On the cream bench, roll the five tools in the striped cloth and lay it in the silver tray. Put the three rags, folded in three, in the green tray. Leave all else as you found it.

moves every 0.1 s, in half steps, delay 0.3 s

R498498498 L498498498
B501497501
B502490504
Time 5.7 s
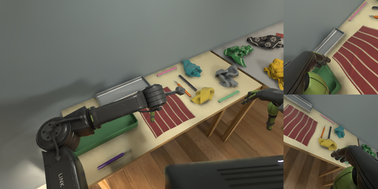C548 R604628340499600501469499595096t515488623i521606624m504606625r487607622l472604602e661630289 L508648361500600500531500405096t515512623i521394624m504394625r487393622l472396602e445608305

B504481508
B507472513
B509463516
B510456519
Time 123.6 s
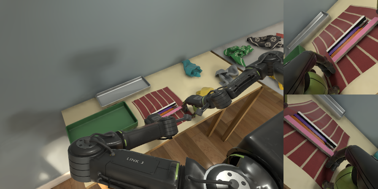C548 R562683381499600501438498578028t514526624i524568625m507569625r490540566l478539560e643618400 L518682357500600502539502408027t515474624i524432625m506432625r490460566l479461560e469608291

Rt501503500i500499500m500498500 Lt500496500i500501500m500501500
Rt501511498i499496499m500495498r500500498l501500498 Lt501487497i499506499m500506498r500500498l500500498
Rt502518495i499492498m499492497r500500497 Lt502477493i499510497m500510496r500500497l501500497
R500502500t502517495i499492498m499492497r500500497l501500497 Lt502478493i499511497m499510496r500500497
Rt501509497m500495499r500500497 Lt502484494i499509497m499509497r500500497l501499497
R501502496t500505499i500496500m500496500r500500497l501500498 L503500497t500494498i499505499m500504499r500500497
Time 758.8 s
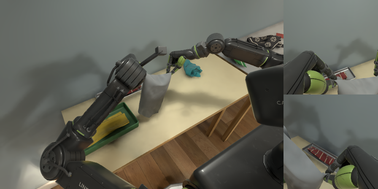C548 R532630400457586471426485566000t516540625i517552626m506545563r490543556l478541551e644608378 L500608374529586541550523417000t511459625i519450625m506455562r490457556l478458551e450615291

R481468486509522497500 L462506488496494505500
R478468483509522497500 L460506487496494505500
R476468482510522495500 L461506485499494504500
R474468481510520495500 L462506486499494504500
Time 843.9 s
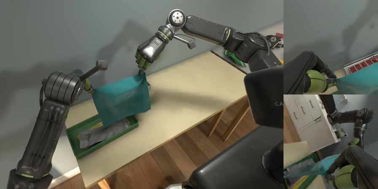C548 R501612380455589499452475416000t512539625i517550625m507545563r490543556l478541551e603590386 L455609353517594530555516418000t514457625i518448626m507455563r490457556l478458551e439615261

R466498475505500504500e470492495 L464496474496502499500
R467498473505500504500e473490494 L464498476496500499500
R464498474503500503500 L464496476496500501500
R464498476503500503500 L465498477496502501500
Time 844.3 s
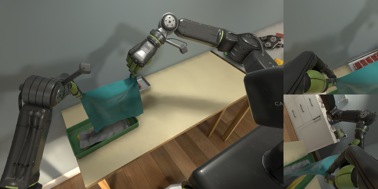C548 R492612374453588501454476415000t512539625i517550625m507545563r490543556l478541551e596590385 L446609347518595527554514417000t514457625i518448626m507455563r490457556l478458551e438614254

R468498475505500504500 L469498480496502499500
R473498479 L472496481496500499500
R478498483504502501500 L478496483
R483498486 L483496486497500501500
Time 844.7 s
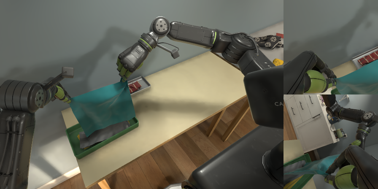C548 R484612369451587504454478414000t512539625i517550625m507545563r490543556l478541551e590588383 L438610342519595524553511416000t513457625i518448626m507455563r490457556l478458551e438612249

R489496488502500501500 L488498490
R492498491502500501500 L492498493
hold
hold
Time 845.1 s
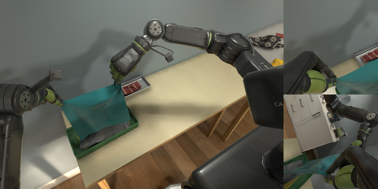C548 R479612366450587506454480414000t512539625i517550625m507545563r490543556l478541551e585588382 L433609339519596522553509416000t513457625i518448626m507455563r490457556l478458551e438611246

hold
hold
hold
R504496499 L504496499
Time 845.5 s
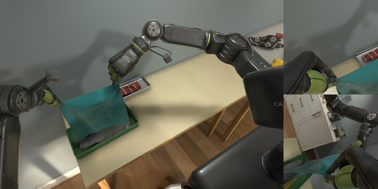C548 R477612365450587507454480414000t512539625i517550625m507545563r490543556l478541551e584587381 L431610338519596522553509416000t513457625i518448626m507455563r490457556l478458551e438611245

hold
L504496499
R504498499 L504496499
hold
hold
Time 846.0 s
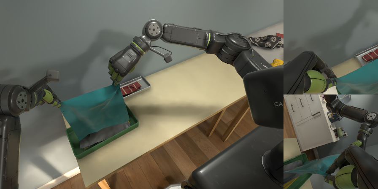C548 R478612365450587507454480414000t512539625i517550625m507545563r490543556l478541551e584587381 L432609338519596522553509416000t513457625i518448626m507455563r490457556l478458551e438611246

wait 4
R504502499 L505500497
R504506499 L506500495
R505510497 L506502494497500501500
R507512498 L507504492
R507516498e506502502 L507508490498502499500
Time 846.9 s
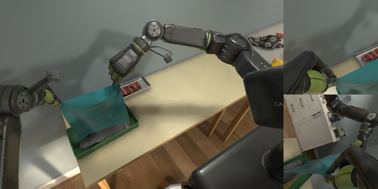C548 R478612365450587507454480414000t512539625i517550625m507545563r490543556l478541551e584587381 L432610338519596522553509416000t513457625i518448626m507455563r490457556l478458551e438611245

R507520498 L507510490496502499500
R508520496 L507514492496502499500
R506522495 L506516494496502499500
R505522497 L506516495494502498500
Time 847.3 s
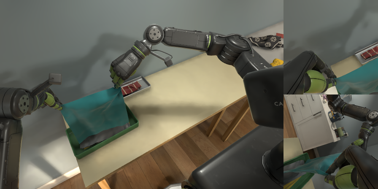C548 R479616365450586507454480414000t512539625i517550625m507545563r490543556l478541551e585589382 L433612336519596520553507415000t513457625i518448626m507455563r490457556l478458551e438611243

R505522497 L504516499492502498500
R505522497 L502518501493502496500
R503522499 L501520503493502496500
R499520504498500499500 L500520506493502496500
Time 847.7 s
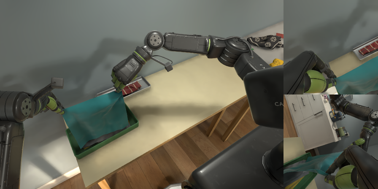C548 R479621364450587507454480414000t512539625i517550625m507545563r490543556l478541551e586591382 L434616335520597516551503414000t513457625i518448626m507455563r490457556l478458551e438612242

R498518508497500497500 L496518511495502496500
R497516510497500497500 L494516513494502498500
R497514510496500499500 L493516515494500498500
R497514510496500499500 L495514515496500499500
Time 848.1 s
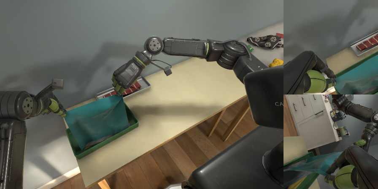C548 R479627364451587506454480414000t512539625i517550625m507545563r490543556l478541551e586595383 L433620336524596511550497413000t513457625i518448626m507455563r490457556l478458551e438613244

R496516511496500499500 L496514513
R496516511496500499500 L494516513498500499500
R497516510497500497500 L494516513
R495516509497500497500 L496516513498500499500
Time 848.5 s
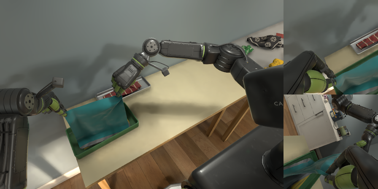C548 R478631367453588503453478414000t512539625i517550625m507545563r490543556l478541551e584598382 L431624339526596507549493413000t513457625i518448626m507455563r490457556l478458551e439615249

R494516511496500499500e485508493 L496518511
R497516510e485506495 L494518511
R497516510498500499500 L496516511
R497518510 L496516511
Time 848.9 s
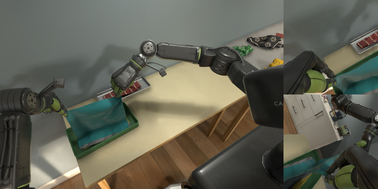C548 R476635369454589501453477415000t512539625i517550625m507545563r490543556l478541551e581601381 L430629342527596506549491413000t513457625i518448626m507455563r490457556l478458551e439616251

R496518511498502499500 L494518511
R497518510497502497500 L496518511e500502506
R497516510 L496516511
R497518510498500499500 L495516509
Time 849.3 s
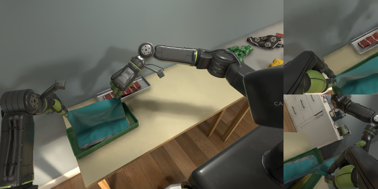C548 R475639372455589499453476415000t512539625i517550625m507545563r490543556l478541551e579603380 L428633345527596506549491413000t513457625i518448626m507455563r490457556l478458551e439618253

R497518510498500499500 L497518510502500501500
R498516508 L498516508
R498510506498500499500 L498512506501500503500
R499508504 L501508504
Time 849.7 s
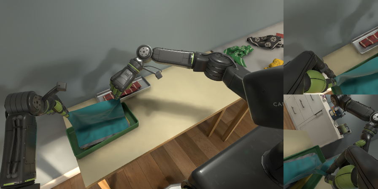C548 R473644374456590498452474416000t512539625i517550625m507545563r490543556l478541551e576605378 L426638347527596506549492413000t513457625i518448626m507455563r490457556l478458551e440619254

R501506503 L501504503
L502500501
hold
hold
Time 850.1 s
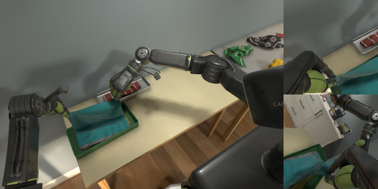C548 R472647375457590497452474416000t512539625i517550625m507545563r490543556l478541551e574607377 L425641349526596506549493413000t513457625i518448626m507455563r490457556l478458551e440620255

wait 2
R504498495 L503498497
R507500492 L506500495502500501500
R508500488501500503500 L506500494503500503500
R509500484503500503500 L507500492503498503500
R512502481503500503500e518498508 L508502488503498503500
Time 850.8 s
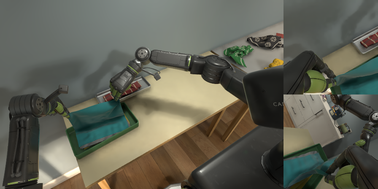C548 R472647375457590497452474416000t512539625i517550625m507545563r490543556l478541551e574608377 L425641349526596506549493413000t513457625i518448626m507455563r490457556l478458551e440620255

R515506478503500503500 L509504484503498503500
R515506478505500504500 L512504483503498503500
R514508477505500504500 L512508483503500503500
R514508477505500504500 L512508481505500504500
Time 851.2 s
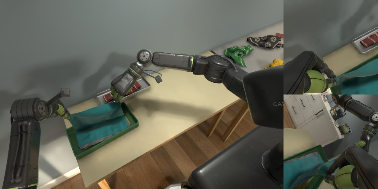C548 R474648372455589498452475416000t512539625i517550625m507545563r490543556l478541551e577608379 L426642347524597509550496414000t513457625i518448626m507455563r490457556l478458551e440621251

R516510476 L512508481505498504500
R515510478506500502500 L512508481503498503500
R515510478505500504500 L512508481503500503500
R513512479505500504500 L512510481501500503500
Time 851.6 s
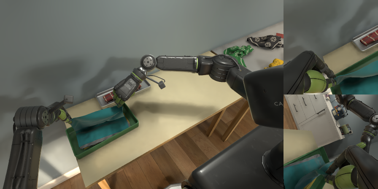C548 R476650367453588502453477415000t512539625i517550625m507545563r490543556l478541551e582609381 L428644343521597512551500414000t513457625i518448626m507455563r490457556l478458551e440621244

R512514481 L512512481501500503500
R512512481502500501500e508498502 L512512483
R512512481502500501500e508496502 L511514485497500501500
R512514481 L511514487
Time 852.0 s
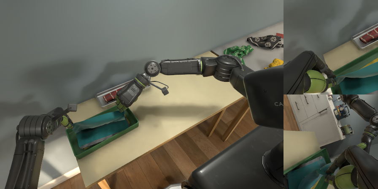C548 R479653363451587505453479414000t512539625i517550625m507545563r490543556l478541551e586610382 L430646339519597514552503414000t513457625i518448626m507455563r490457556l478458551e441620238

R512516483501500503500 L511516487498500499500
R509514486 L508514488496500499500
R508512488502500501500 L507512492
R507510492 L506510494497502501500
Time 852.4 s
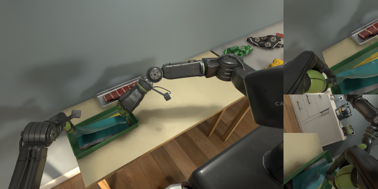C548 R481655359451587506453480414000t512539625i517550625m507545563r490543556l478541551e588610382 L432650336518597514552503414000t513457625i518448626m507455563r490457556l478458551e442619233

R504506493 L504506495497502501500
L503500497498500499500
hold
hold
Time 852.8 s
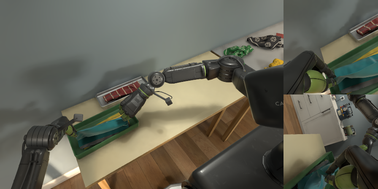C548 R482659356450586507454480414000t512539625i517550625m507545563r490543556l478541551e589611382 L433653334518598512551501414000t513457625i518448626m507455563r490457556l478458551e442619232

R504500499 L503502499
R504502499 L503506499498500499500
R502506501 L502510501496500501500
R502508501 L501512503496502501500
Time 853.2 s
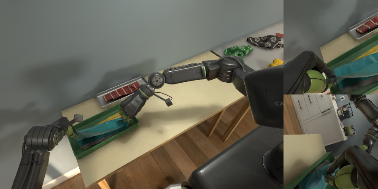C548 R482660356450586507454480414000t512539625i517550625m507545563r490543556l478541551e589611382 L433654334518598511551500414000t513457625i518448626m507455563r490457556l478458551e442619232

R502508501498500499500 L501516503494502498500
R502508501 L501516503494500498500
R503508499498500499500 L501514504494500500500
R502504501 L498510506494502500500
